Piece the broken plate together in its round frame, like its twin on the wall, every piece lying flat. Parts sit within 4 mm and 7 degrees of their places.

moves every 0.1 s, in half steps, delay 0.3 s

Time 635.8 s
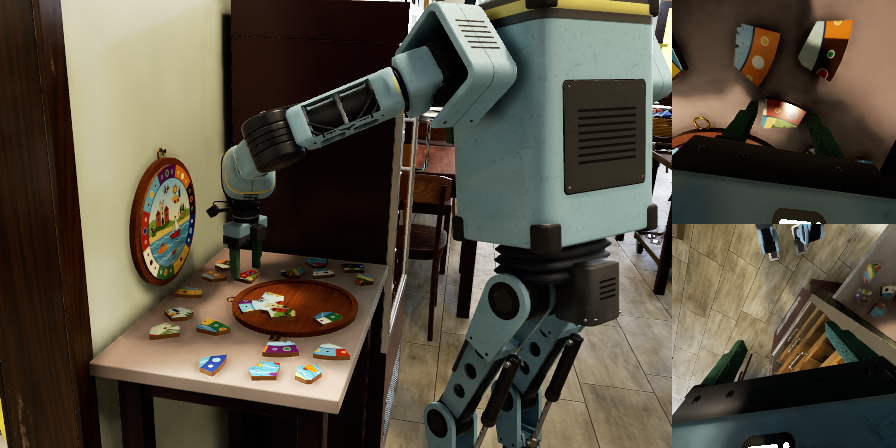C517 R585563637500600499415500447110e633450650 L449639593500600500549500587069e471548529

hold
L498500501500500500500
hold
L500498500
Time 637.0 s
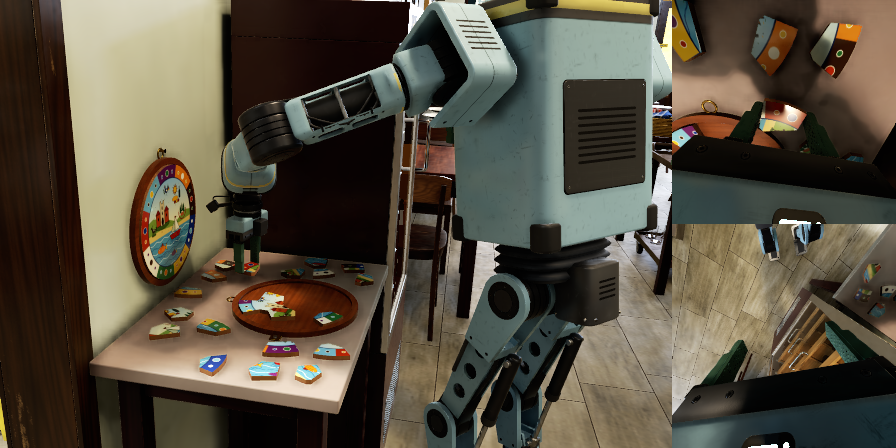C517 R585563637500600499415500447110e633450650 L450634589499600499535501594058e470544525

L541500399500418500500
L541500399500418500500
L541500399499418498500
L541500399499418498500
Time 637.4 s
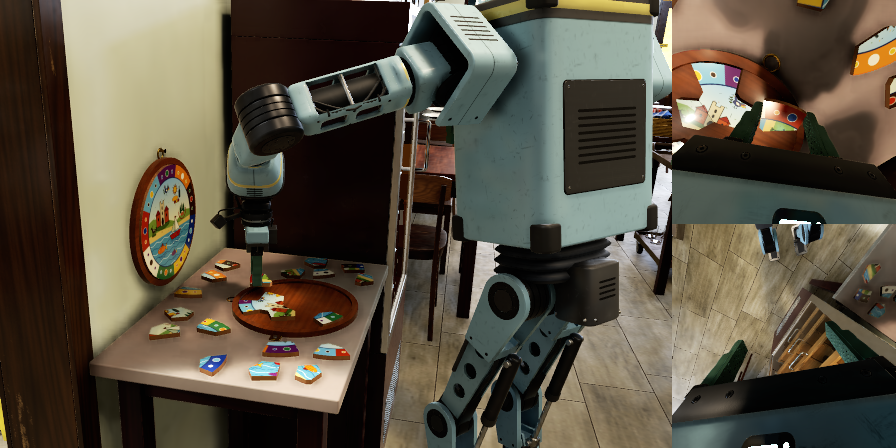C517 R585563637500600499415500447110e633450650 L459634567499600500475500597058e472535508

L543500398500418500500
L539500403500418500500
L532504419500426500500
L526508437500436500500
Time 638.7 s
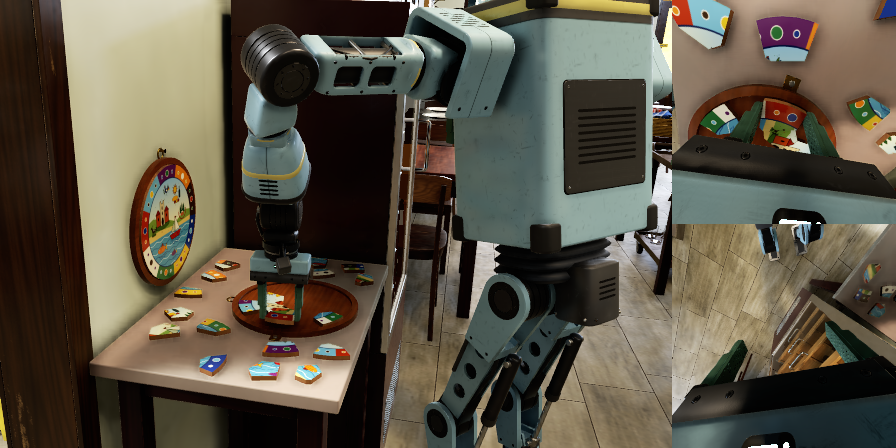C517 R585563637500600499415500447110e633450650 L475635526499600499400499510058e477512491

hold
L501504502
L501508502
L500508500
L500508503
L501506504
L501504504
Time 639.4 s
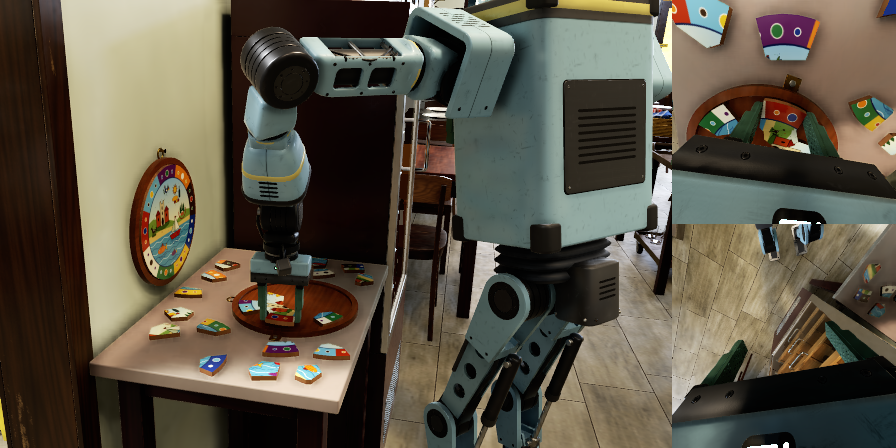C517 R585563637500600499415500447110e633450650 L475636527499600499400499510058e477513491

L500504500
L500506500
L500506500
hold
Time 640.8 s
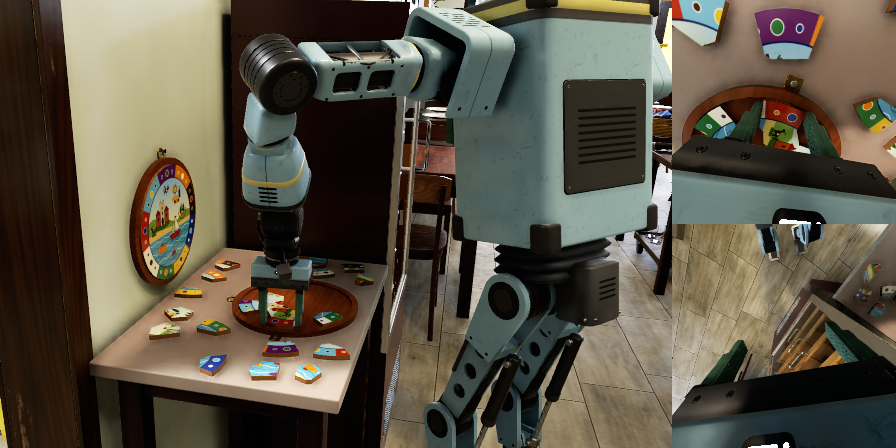C517 R585563637500600499415500447110e633450650 L475639527499600499400499510060e477516492

L500484500
L493476501500494500494
L484474503500482500500
L467480507500462500500
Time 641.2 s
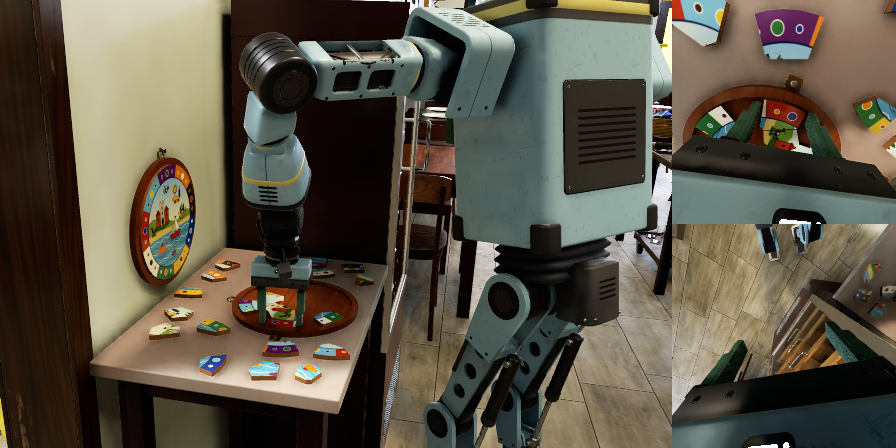C517 R585563637500600499415500447110e633450650 L475638527499600499400499510063e477515492

L444490510500440500500
L429498514502426499500
L422502518502422499500
L417500516500422500500
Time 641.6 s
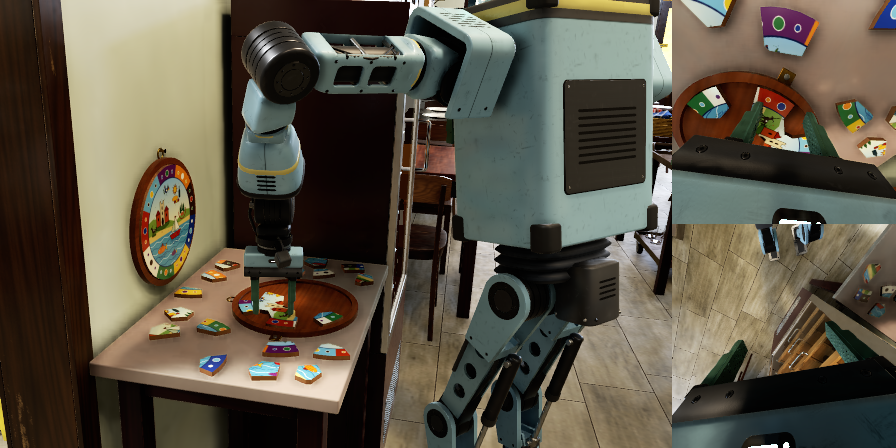C517 R585563637500600499415500447110e633450650 L468633529499600499402499481057e477512491

L417500516500422500500
L419500515498424501500
L419500518498422501500
L419500518500422500500
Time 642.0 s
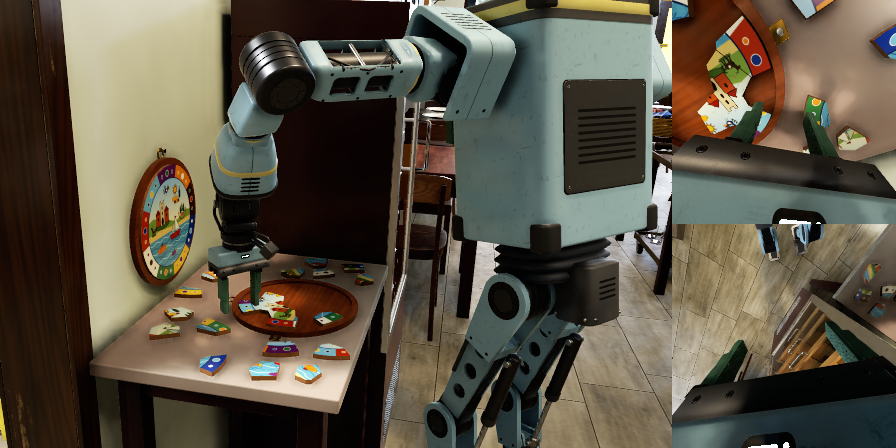C517 R585563637500600499415500447110e633450650 L452633532500600500425500434057e476515492

L417500516501422502500
L428506513498428501500e490538535
L441514513498434501500
L456514510500448503500
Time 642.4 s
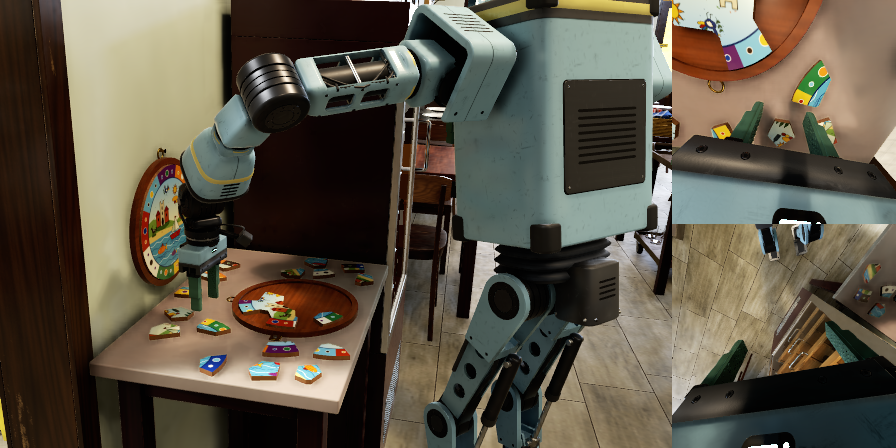C517 R585563637500600499415500447110e633450650 L432633536500600500484500401057e474526498

L478512502498470501500
L490506500500486500500
hold
L499500498
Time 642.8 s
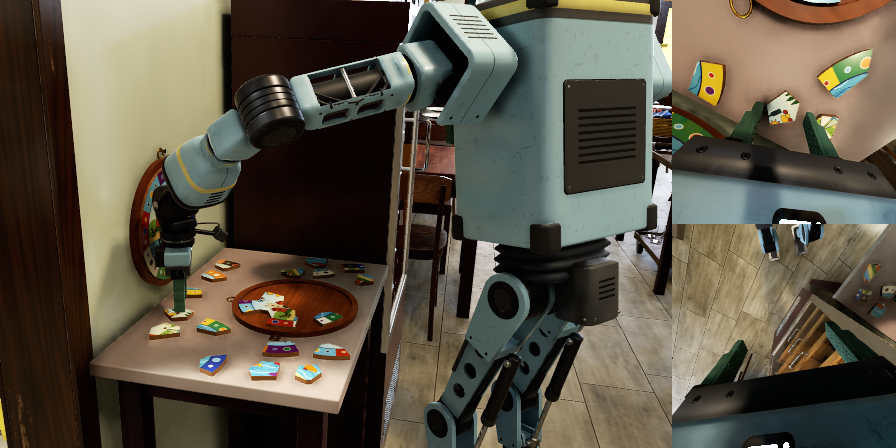C517 R585563637500600499415500447110e633450650 L422636538500600499523499403057e472533505

hold
hold
hold
hold
hold
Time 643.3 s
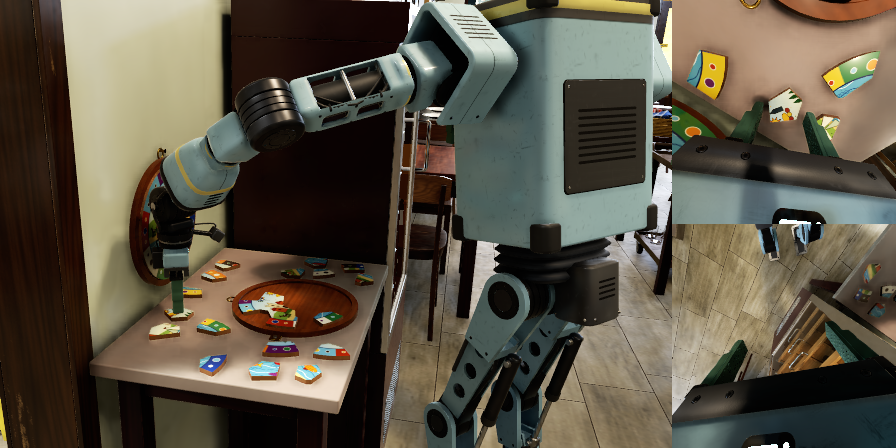C517 R585563637500600499415500447110e633450650 L422636538500600499525499403057e472533505

L500514500
L500526500501498502500
L501526502
L500514500
L500506500
L500504500
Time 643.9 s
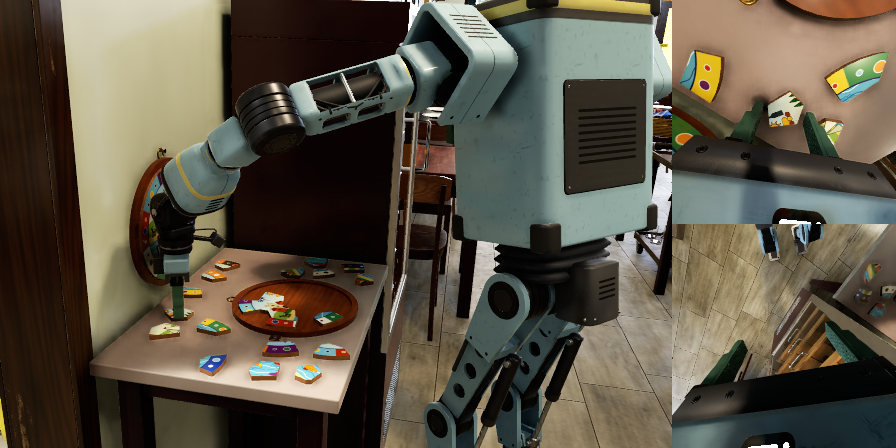C517 R585563637500600499415500447110e633450650 L422640538499600500526500403057e472536507

hold
hold
L500500500500500500487
hold
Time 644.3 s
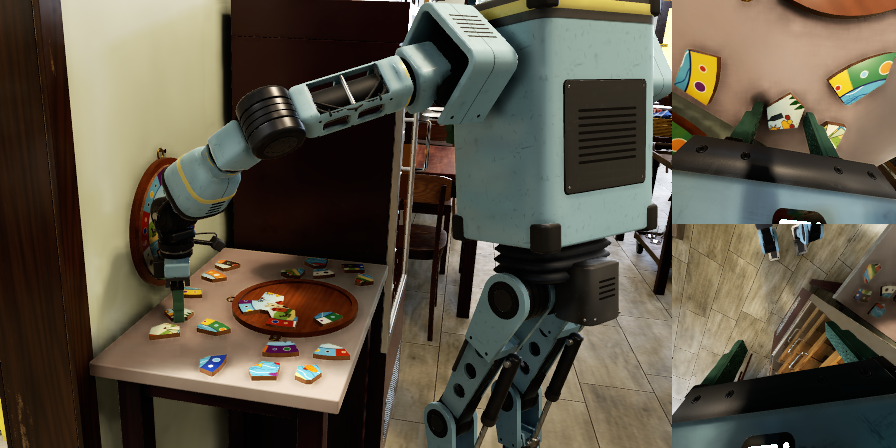C517 R585563637500600499415500447110e633450650 L422641538499600500525500403057e472537507

hold
hold
L500498500
L500488500
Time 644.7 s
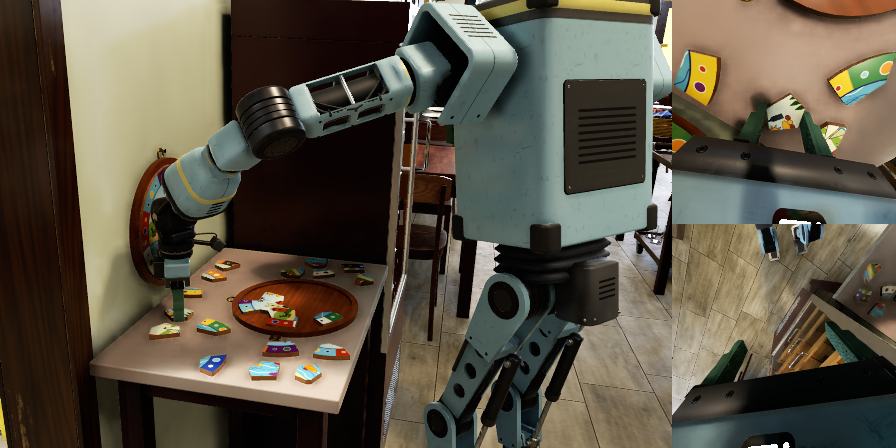C517 R585563637500600499415500447110e633450650 L422641538499600500525500403046e472537507

L501476502
L511470507500498500500
L527470514500492500500
L551480528499486498500
L573492541499480498500
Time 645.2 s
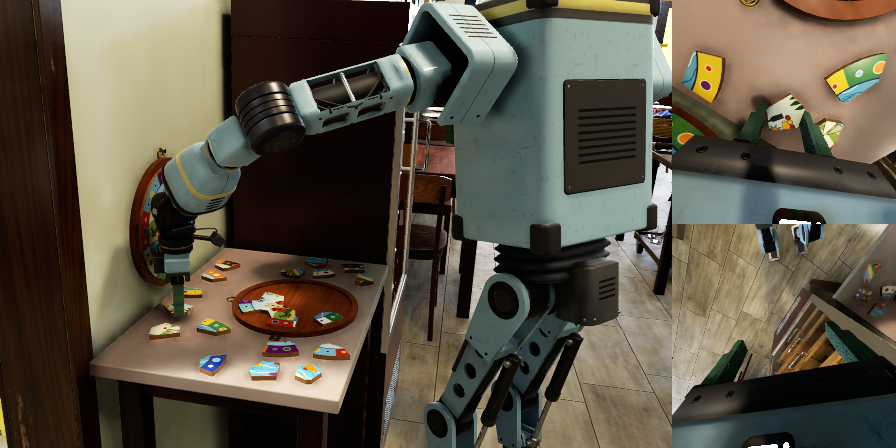C517 R585563637500600499415500447110e633450650 L423637539499600500526500403046e472533505

L588500550500478500500
L594500552500478500500
L594500552500478500500
L596500553502476499500
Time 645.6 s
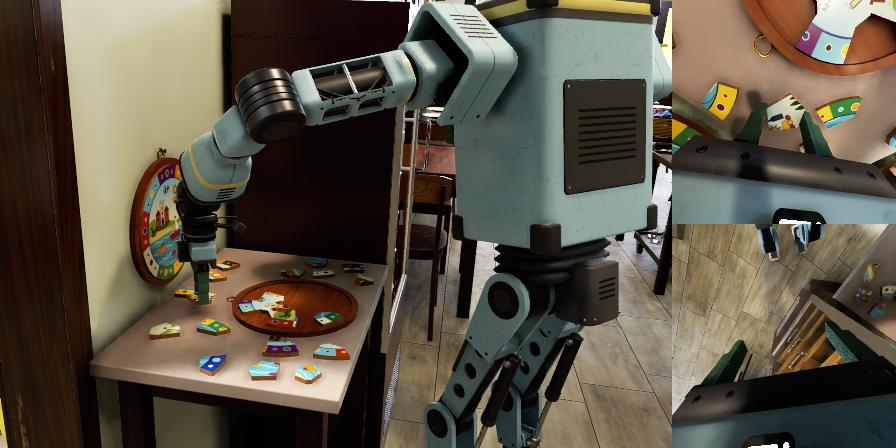C517 R585563637500600499415500447110e633450650 L435634546499600499537499407046e473529502

L596500553502476499500
L592500551500478500500
L576504541500480500500
L558508533502482499500e495518519
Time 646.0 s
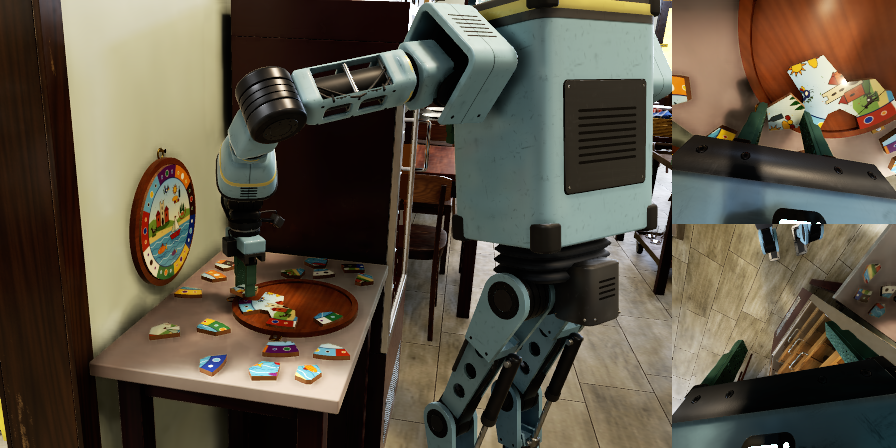C517 R585563637500600499415500447110e633450650 L459634558499600500554500416046e473530502

L537508519499488498500
L520506512499494498500
L507504505500496500500
L503502500
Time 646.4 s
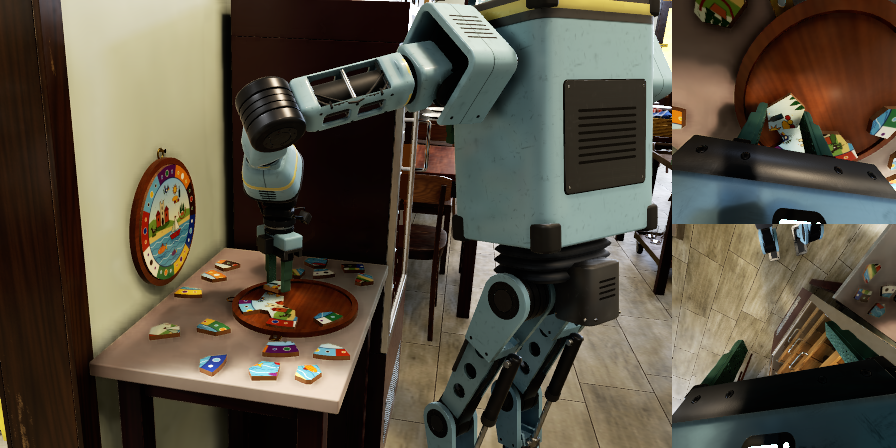C517 R585563637500600499415500447110e633450650 L472636566499600499564500423046e472534505

hold
hold
hold
hold
hold
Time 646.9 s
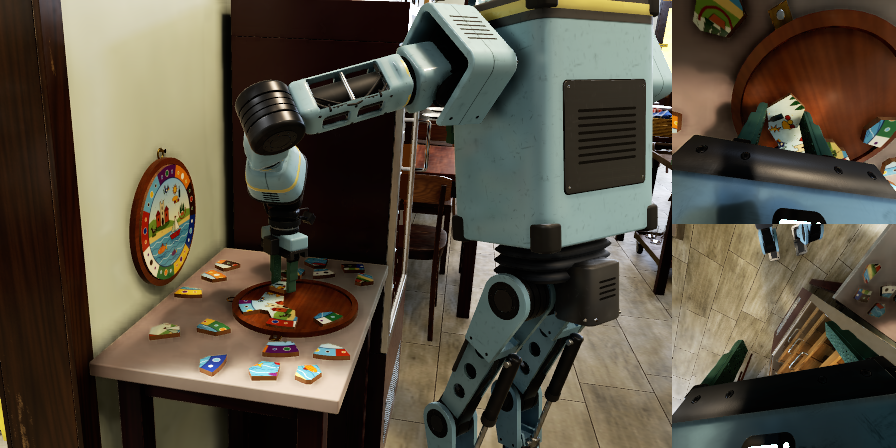C517 R585563637500600499415500447110e633450650 L473636566499600499565500424046e472534506

hold
L500502500
L501506502
L501508502
L500508500
L500508500
L500508500
L499508498
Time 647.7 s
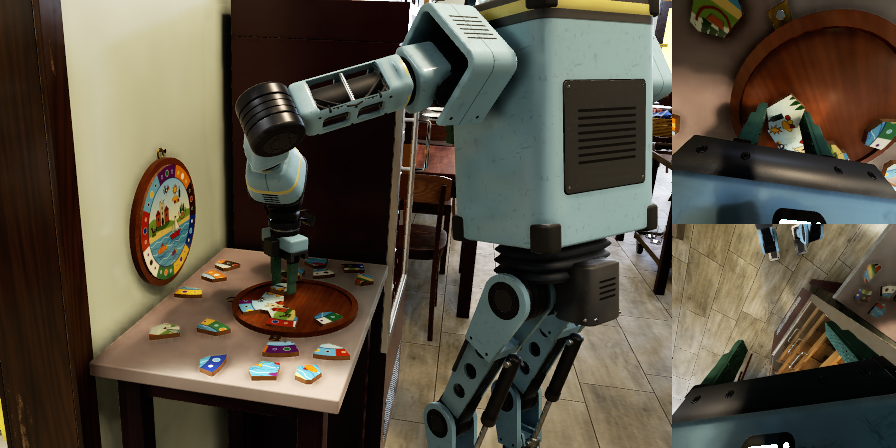C517 R585563637500600499415500447110e633450650 L473637566499600499565500424046e472535506

L499508498
hold
hold
hold
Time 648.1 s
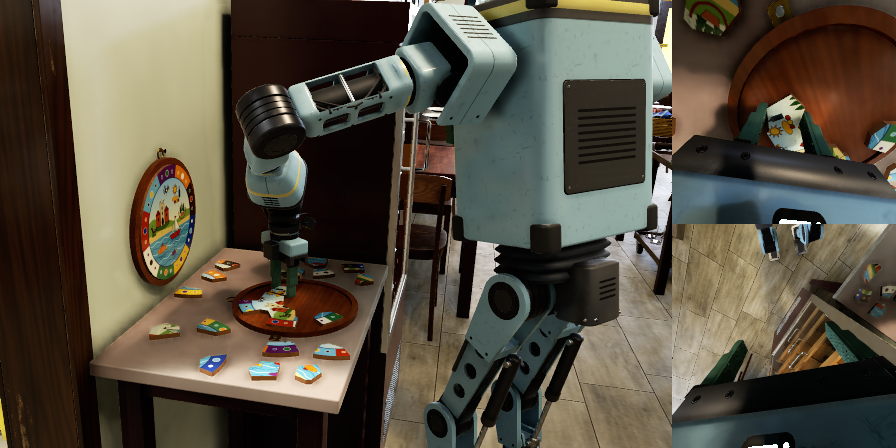C517 R585563637500600499415500447110e633450650 L473640566499600499565500424046e472536507

L500500500500500500505
hold
hold
hold
L500494500
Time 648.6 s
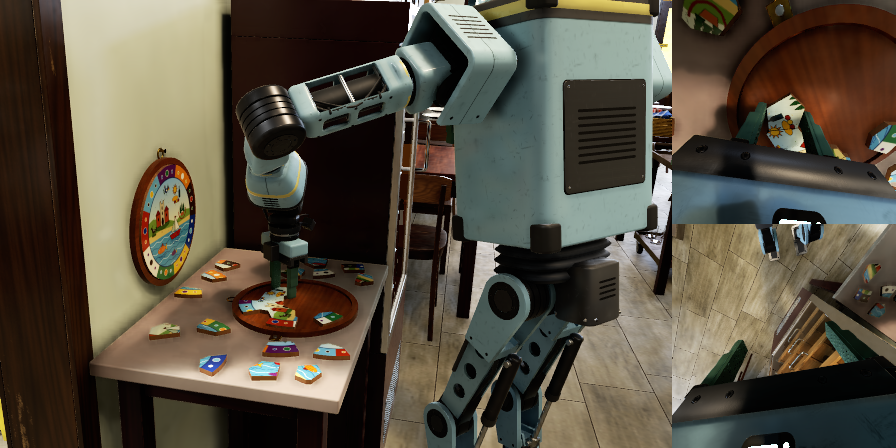C517 R585563637500600499415500447110e633450650 L473640566499600499565500424051e472536507

L500484500
L496474493500504500511
L489468478500510500500
L479474455500518500500
L469490427500530500500
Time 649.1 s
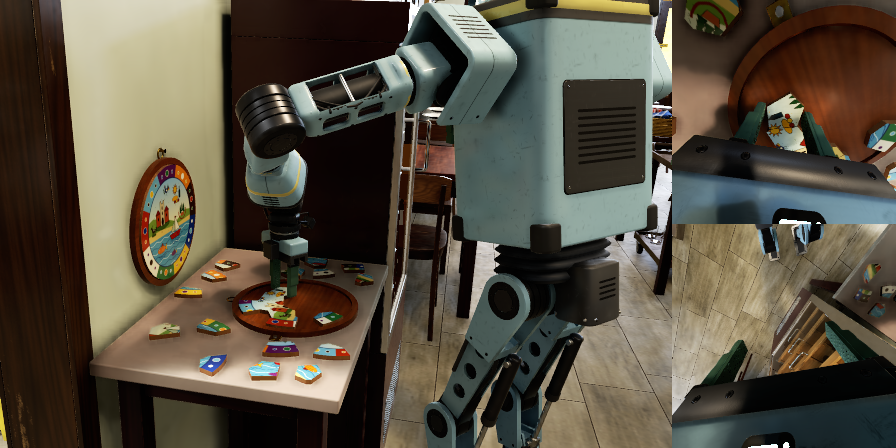C517 R585563637500600499415500447110e633450650 L473637566499600499565500424051e472534505

L466500406500538500500
L469500396500542500500
L479500396500542500500
L490500400500540500500
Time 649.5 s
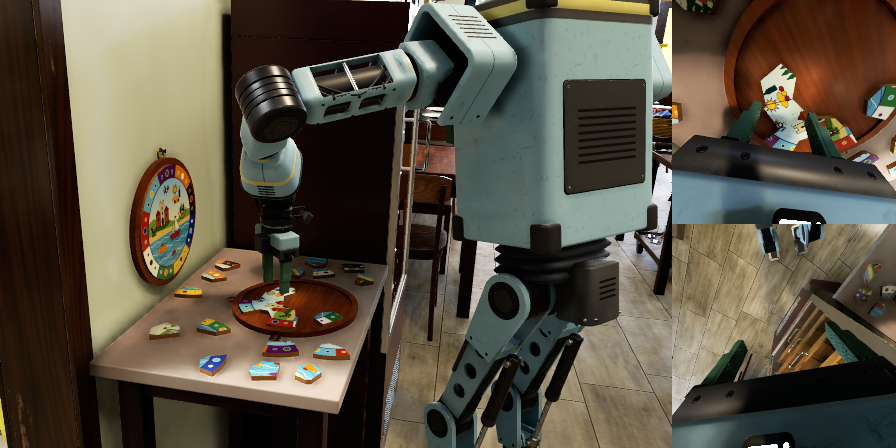C517 R585563637500600499415500447110e633450650 L468633554499600499550500413062e474524497

L500500402499540498500
L508500406499540498500
L519500407500542500500
L532500409500542500500
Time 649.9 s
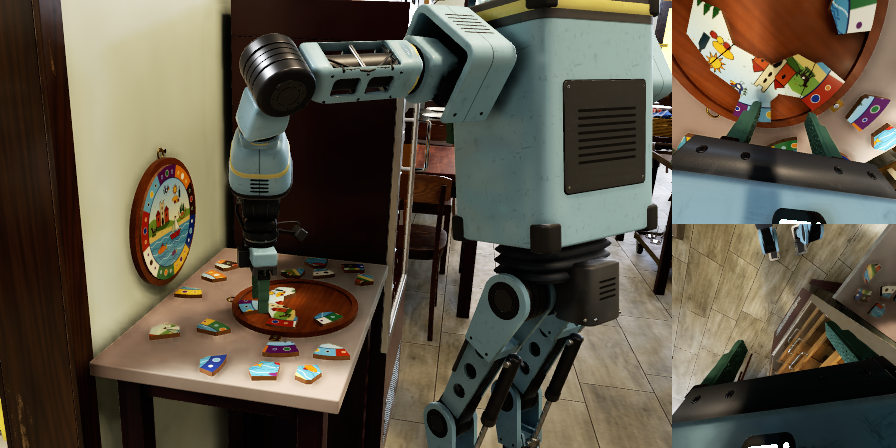C517 R585563637500600499415500447110e633450650 L464633531499600500521500402062e477512490

L544500412500540500500e514472486
L554502414500540500500
L560500419500540500500
L567500424499538498500
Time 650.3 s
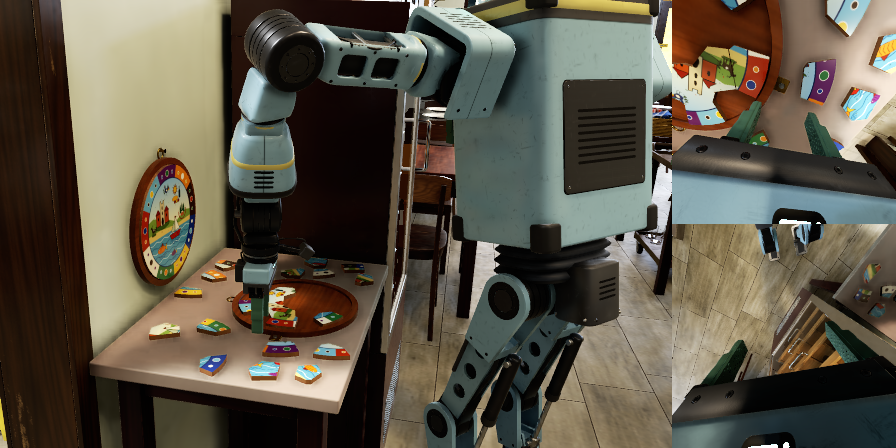C517 R585563637500600499415500447110e633450650 L469633510499600500489500401062e480504487

L569504433499536498500
L562510444498534501500
L552516460500528500500
L535514474499520498500
